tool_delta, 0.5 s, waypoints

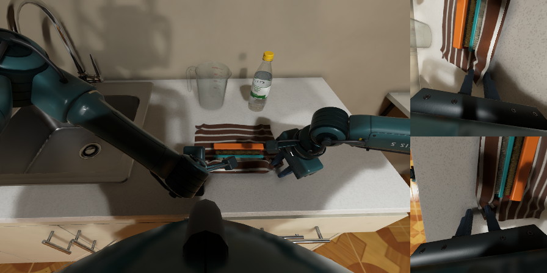R 211 471 304, -14 97 18, -33 -21 92, 28. L -18 468 306, 7 79 61, -1 61 -79, 22. Base. Head 0 48. Camera 1403, 0 74 67, 100 0 0

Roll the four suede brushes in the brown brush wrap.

R500494499493500499490 L499496504485500499500 B500500500 E501496
